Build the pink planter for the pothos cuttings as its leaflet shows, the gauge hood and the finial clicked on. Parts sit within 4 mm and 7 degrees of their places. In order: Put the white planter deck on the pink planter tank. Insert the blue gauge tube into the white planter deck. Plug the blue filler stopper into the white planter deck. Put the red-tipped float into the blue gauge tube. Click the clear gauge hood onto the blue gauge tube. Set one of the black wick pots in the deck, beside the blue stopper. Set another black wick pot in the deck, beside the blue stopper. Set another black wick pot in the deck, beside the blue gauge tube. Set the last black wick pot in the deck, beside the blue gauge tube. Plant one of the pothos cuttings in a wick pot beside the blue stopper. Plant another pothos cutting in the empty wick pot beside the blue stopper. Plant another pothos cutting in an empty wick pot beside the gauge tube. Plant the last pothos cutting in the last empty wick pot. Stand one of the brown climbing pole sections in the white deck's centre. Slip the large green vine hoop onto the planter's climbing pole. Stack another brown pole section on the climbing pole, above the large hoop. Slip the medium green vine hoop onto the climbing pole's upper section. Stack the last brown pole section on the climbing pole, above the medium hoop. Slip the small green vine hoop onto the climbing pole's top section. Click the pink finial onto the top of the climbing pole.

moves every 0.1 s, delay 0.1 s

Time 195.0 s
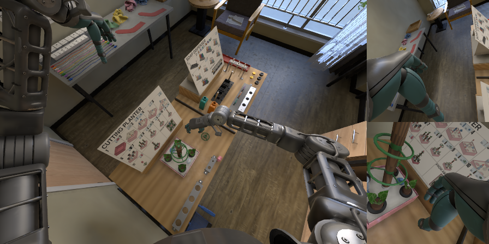C566 R517678312500600497401500511044t515517624i524576625m506576625r490540566e614606268 L432573355500600500499500400096t515512623i521394624m504394625r487393622e399575263 E490566

R533543508501502500500e504508489
R533543507
R532542506501501499500
R529540506502501499500
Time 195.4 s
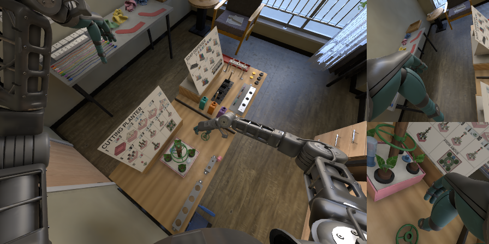C566 R533700316500600498401500513044t515517624i524576625m506576625r490540566e615611262 L432573355500600500499500400096t515512623i521394624m504394625r487393622e399576263 E490566

R524537505
R515531502501501500500
R506523501
R502513500
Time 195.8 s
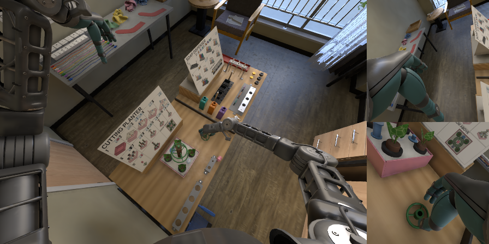C566 R540713317500600499401500514044t515517624i524576625m506576625r490540566e612616260 L432573355500600500499500400096t515512623i521394624m504394625r487393622e399575263 E490566

hold
hold
R500500500
R499501500t500505500i500495500m500496500
R499507501500502500500
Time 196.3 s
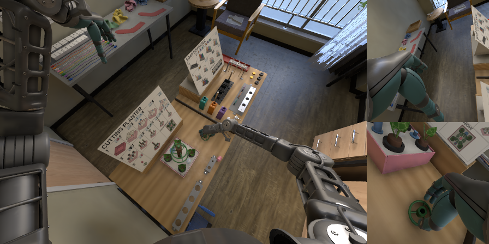C566 R540714317500600500401500514044t515517624i524576625m506576625r490540566e612617260 L432573355500600500499500400096t515512623i521394624m504394625r487393622e399576263 E490566

R499512501500503500500i500495500m500496500
R499513500t500504500i500496500m500496500
R499510500i500496500m500496500
Rt500504500i500496500m500496500
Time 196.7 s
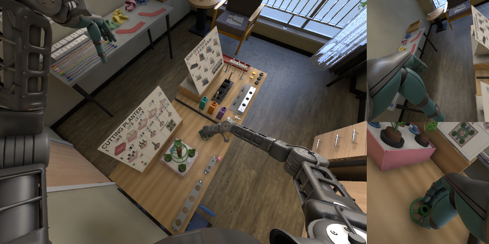C566 R540718318500600499401500516033t515522624i524570625m506571625r490540566e609619259 L432573355500600500499500400096t515512623i521394624m504394625r487393622e399575263 E490566

R501502500t500503500i500496500m500496500
Rt500503500i500496500m500496501
Rt500503500i500496500m500497501
Rt500504500i500496500m500496500
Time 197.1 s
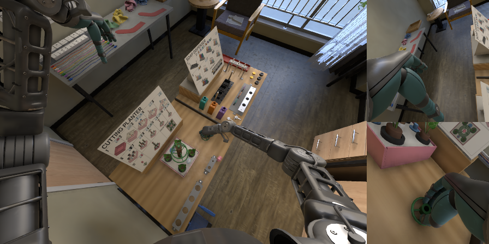C566 R540720318500600500401500516023t515527624i524564625m506565625r490540566e609620259 L432573355500600500499500400096t515512623i521394624m504394625r487393622e399576263 E490566

Rt500504500i500495500m500495500
Rt500499500i500497500m500495500
R500498500t500504499i500499499m500499499
R500489500t501512497i499497499m500497498r500501498
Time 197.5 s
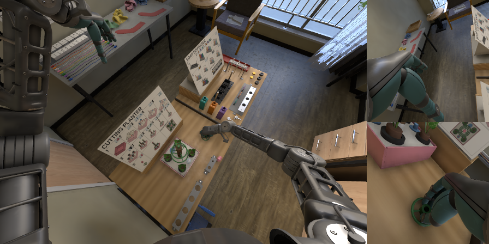C566 R540720318500600500401500516018t515528625i524561626m506561626r490540566e609620259 L432573355500600500499500400096t515512623i521394624m504394625r487393622e399575263 E490566

R500477500t502519495i499494498m499495497r500500497e513486503
R501464501i499493498m499493497r500500497e519479504
R500455500500499500500i498491497m500491496r500500497e521476502
R500449499i498490497r500500497e521475501
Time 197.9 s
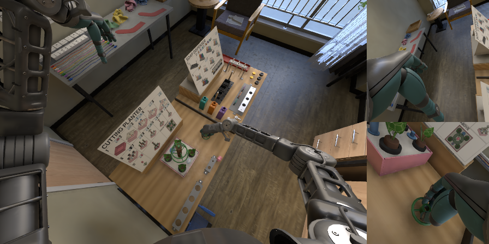C566 R540710318500600500401500516015t515531624i524561625m506562625r490540563e614614260 L432573355500600500499500400096t515512623i521394624m504394625r487393622e399576263 E490566

R499446499499499500500r500500497e520474500
R496446497499498500500r500500497
R491447494
R485450489500499500500m499492497r500501498
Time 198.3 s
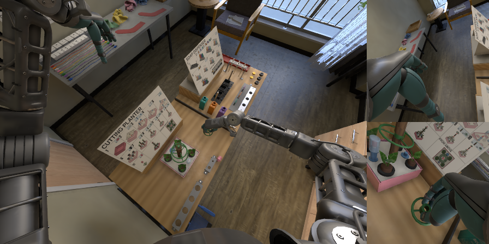C566 R539687317501600500401501514015t515531624i524561625m507561625r490540559e623603260 L432573355500600500499500400096t515512623i521394624m504394625r487393622e399575263 E490566

R481452485500499500500
R476455481499498500500
R473459478499498500500t502516495r500501498
R470461477
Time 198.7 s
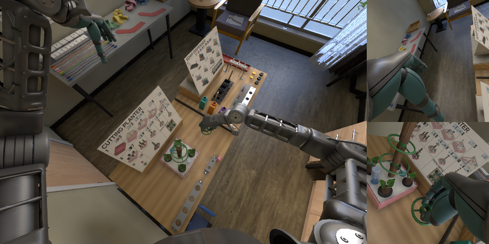C566 R530663310501600500401501512014t515531624i524561625m506561625r490541557e626596261 L432573355500600500499500400096t515512623i521394624m504394625r487393622e399575263 E490566

R469462476500498500500
R468463475e492495513
R468463475
R469463475499499501500
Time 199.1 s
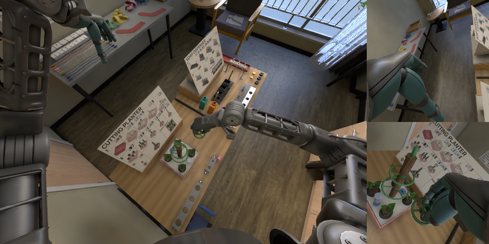C566 R518649301501600500401501510014t515531624i524561625m506561625r490542556e624594264 L432573355500600500499500400096t515512623i521394624m504394625r487393622e399575263 E490566

R469462475499498501500
R468463475500498500500
R468465476500498500500
R471471477
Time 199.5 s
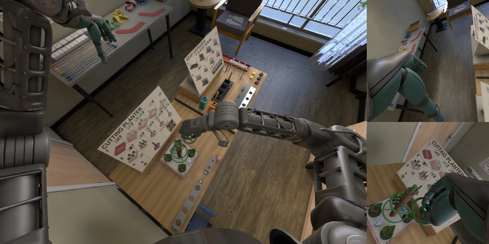C566 R504633290501600500400501508014t515531624i524561625m506561625r490542556e616594273 L432573355500600500499500400096t515512623i521394624m504394625r487393622e399576263 E490566

R476479481
R483495486
R491510492500499500500
R497518497
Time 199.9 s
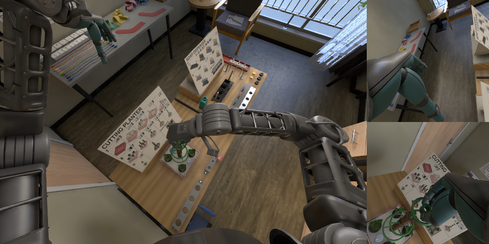C566 R494624282501600500400501507014t515531624i524561625m506561625r490542556e606595280 L432573355500600500499500400096t515512623i521394624m504394625r487393622e399576263 E490566

R499519500
R500513500
hold
hold
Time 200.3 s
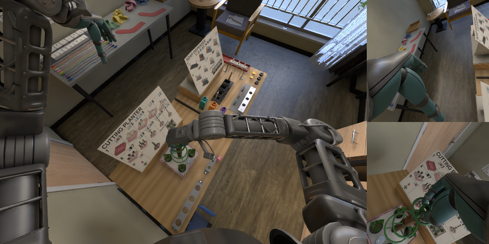C566 R493631281501600500400501507014t515531624i524561625m506561625r490542556e606598279 L432573355500600500499500400096t515512623i521394624m504394625r487393622e399576263 E490566

R500500500
hold
R500502500499502501500
R501505500499503501500
R502506500499503501500
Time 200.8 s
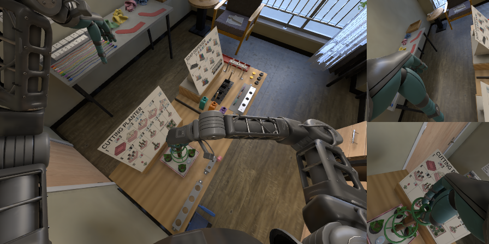C566 R493631281500600500400500508014t515531624i524561625m506561625r490542556e606599278 L432573355500600500499500400096t515512623i521394624m504394625r487393622e399576263 E490566

R501505500
R500505500
R500506500
R500506500
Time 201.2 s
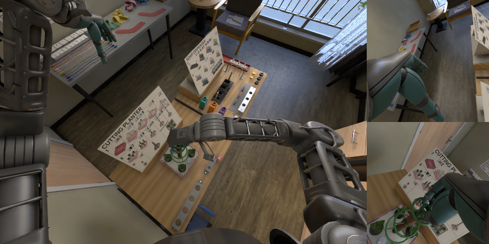C566 R493634281499600499401499510014t515531624i524561625m506561625r490542556e607600277 L432573355500600500499500400096t515512623i521394624m504394625r487393622e399576263 E490566

R500505500t501516495m500493498r500501500
R500505500
R500505500
R500505500
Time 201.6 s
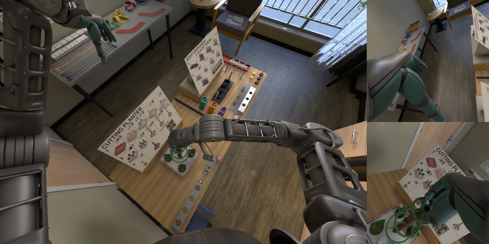C566 R493637281499600499401499510014t514531624i524561625m506561626r490543556e607601276 L432573355500600500499500400096t515512623i521394624m504394625r487393622e399576263 E490566

R500506500
R500506500
R500505500
R500505500
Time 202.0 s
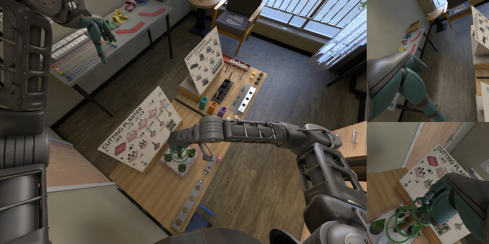C566 R493639281499600499401499510014t514531624i524561625m506561626r490543556e607602276 L432573355500600500499500400096t515512623i521394624m504394625r487393622e399576263 E490566

R500506500e500499501
R500506500
R500505501
R500504500i498490496m500492496
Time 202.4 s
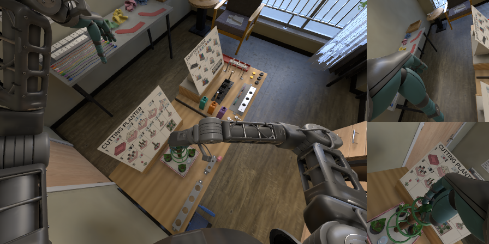C566 R493641281499600499401499510014t514531624i524561625m506561626r490543556e608601275 L432572355500600500499500400096t515512623i521394624m504394625r487393622e399575263 E490566

hold
hold
Rt502515495i498491497m500494498
R500501500500500499500t501507498i499496499m500497499
Rt500499500i500501500m500501500
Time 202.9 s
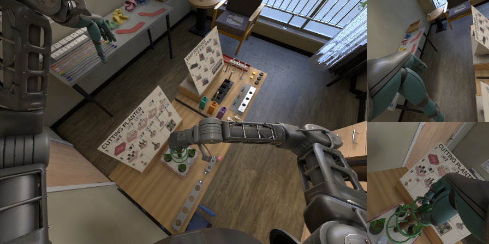C566 R493641281499600499401499510014t514531624i524560625m506561625r490543556e607601276 L432572355500600500499500400096t515512623i521394624m504394625r487393622e399575263 E490566

R500501499t500498500i500502500m500502500
R501499499t500496500i500504500m500504500
R501491500t500489500i500513500m500512500r500499503
R500481501t501488500i500515500m500515500r500499505
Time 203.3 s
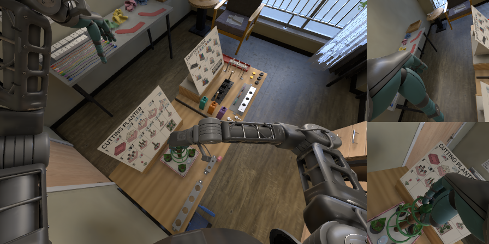C566 R493641281500600499401500510020t514528624i524563625m506563625r490543556e607601276 L432573355500600500499500400096t515512623i521394624m504394625r487393622e399575263 E490566

R500473501500501500500t501492500i500510500m500510500r500499505
R501470500501502500500t501497500r500499505
R506477502501503500500r500499505
R512488504500503500500r500499504
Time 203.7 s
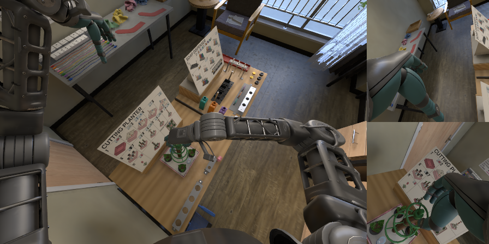C566 R494629281499600500401499512044t515517624i524576625m506577625r490541562e608597278 L432572355500600500499500400096t515512623i521394624m504394625r487393622e399575263 E490566

R521502508500503500500
R530514511501505500500
R536523512501506500500
R538528513501507499500
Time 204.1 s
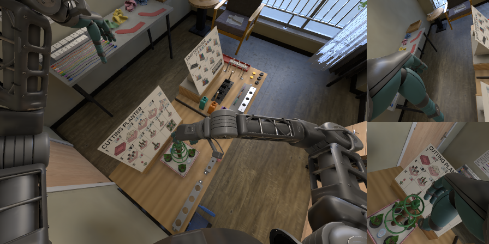C566 R502630284499600500402499518044t515517624i524576625m506577625r490541565e616595273 L432572355500600500499500400096t515512623i521394624m504394625r487393622e399575263 E490566

R539531512501508499500
R540532509501508499500
R540533505502509499500
R540533501502509499500
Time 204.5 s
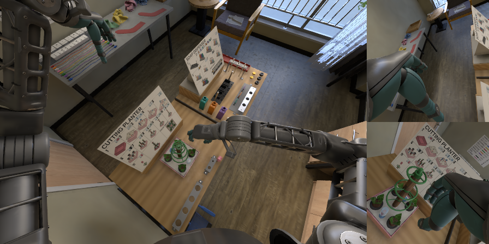C566 R522645289501600502405500530044t515517624i524576625m506577625r490541566e632590255 L432572355500600500499500400096t515512623i521394624m504394625r487393622e399575263 E490566

R539533496501509499500
R539533492501509499500
R538533488502509499500
R537532484502509499500
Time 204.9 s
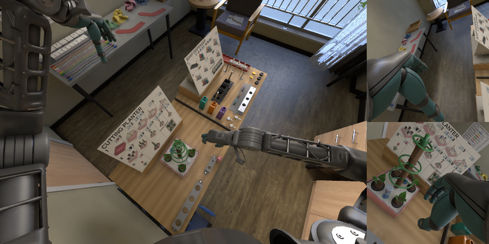C566 R539660287502600504410501543044t515517624i524576625m506577625r490541566e640582242 L432572355500600500499500400096t515512623i521394624m504394625r487393622e399575263 E490566

R535533482501509499500
R533535483501509499500
R529539485501508499500
R525542487501508499500
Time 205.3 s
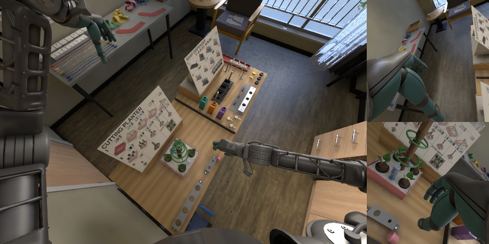C566 R554675280504600505417501555044t515517624i524576625m506577625r490541566e643577236 L432572355500600500499500400096t515512623i521394624m504394625r487393622e399575263 E490566

R517544490501507499500
R510545494501506499500
R505545498501506499500
R501543500501506499500e489533504
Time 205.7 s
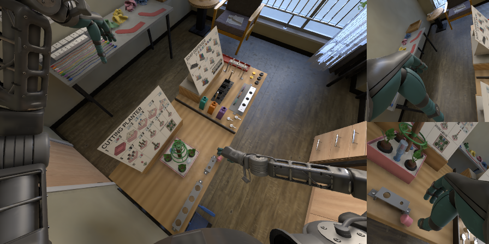C566 R561694276506600506423501563044t515517624i524576625m506577625r490541566e641588236 L432572355500600500499500400096t515512623i521394624m504394625r487393622e399575263 E490566

R500535500501505499500
R499525501
R500514500
hold
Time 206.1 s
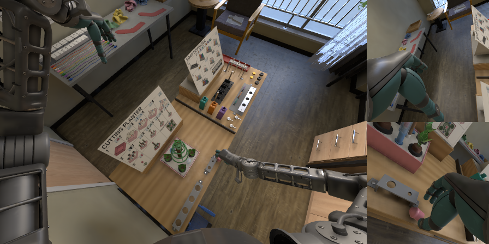C566 R561709276507600506426501568044t515517624i524576625m506577625r490541566e638597236 L432573355500600500499500400096t515512623i521394624m504394625r487393622e399576263 E490566

hold
R500499500500501500500
hold
hold
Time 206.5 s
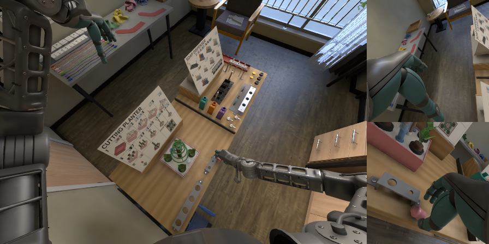C566 R561709276507600506427501568044t515517624i524576625m506577625r490541566e637597236 L432573355500600500499500400096t515512623i521394624m504394625r487393622e399575263 E490566

R500504500
R499507500500501500500
R499510500
R500512500500501500500
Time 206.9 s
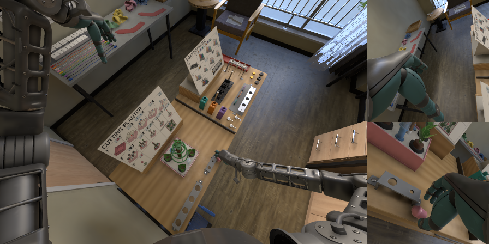C566 R560710276507600506427501569044t515517624i524576625m506577625r490541566e637598236 L432573355500600500499500400096t515512623i521394624m504394625r487393622e399575263 E490566

R500513500
R500513500
R500511500
R500508500
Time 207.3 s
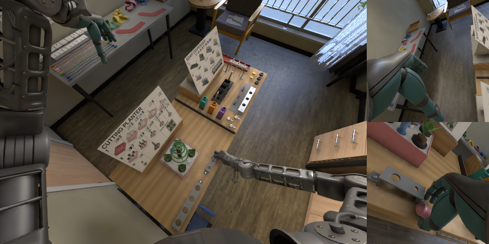C566 R560716276507600506428501569044t515517624i524576625m506577625r490541566e635603236 L432573355500600500499500400096t515512623i521394624m504394625r487393622e399575263 E490566

R500505500
hold
hold
Rt500505500i499495500m500495500
hold
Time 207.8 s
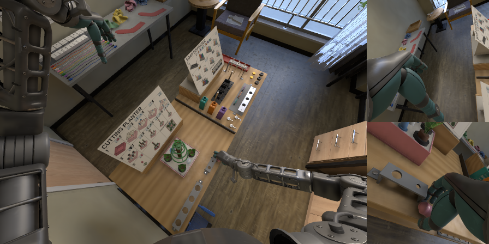C566 R560718276507600506428501569044t515517624i524576625m506577625r490541566e634604235 L432573355500600500499500400096t515512623i521394624m504394625r487393622e399576263 E490566

Ri500495500m501495500
Rt500504500i500496500m501495500
Ri500496500m500495500
Rt500504500i500496500m500495500
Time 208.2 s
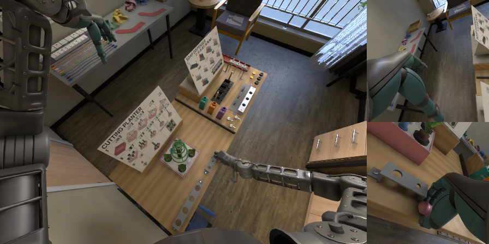C566 R560718276507600506428501569033t515522624i524570625m507570625r490541566e634604235 L432573355500600500499500400096t515512623i521394624m504394625r487393622e399575263 E490566

Rt500504500i500496500m500495500
Rt500504500i500496500m500495500
Rt500499500i500498500m500495500
Rt500505499i500498499m500498499
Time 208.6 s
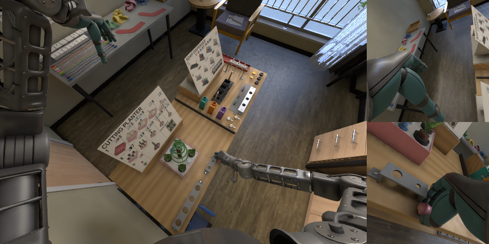C566 R560718276507600506428501569024t515525625i524566626m507564626r490541566e634604235 L432573355500600500499500400096t515512623i521394624m504394625r487393622e399575263 E490566

Rt501517496i499493498m499494497r500500498
Rt502527491i498489496m499491495r500500497
R500498500t502528490i498487496m499488495r500500497
R500489500i498485496m500487495r500500497
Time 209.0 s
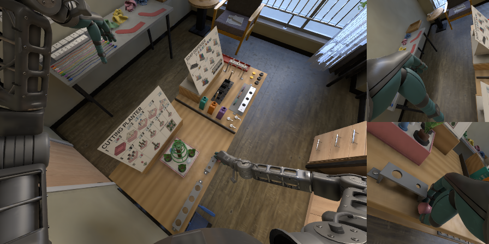C566 R560718276507600506428501569020t516528624i523565625m506563625r490541563e634604235 L432573355500600500499500400096t515512623i521394624m504394625r487393622e399575263 E490566

R500479500498501502500r500500497
R499470499495501505500i498485495
R494463498493500507500r500501497
R485459496492500509500
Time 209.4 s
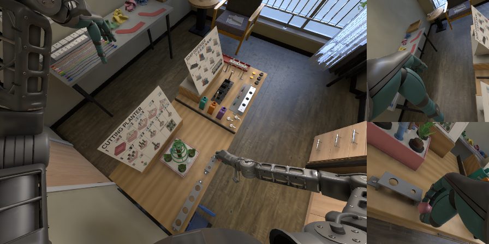C566 R560710275504600503429501570020t516529624i524565626m507563625r490541560e637598236 L432573355500600500499500400096t515512623i521394624m504394625r487393622e399575263 E490566

R477457494490501510500
R473458492488501512500r500501498
R472459492487501513500
R472461491487501513500
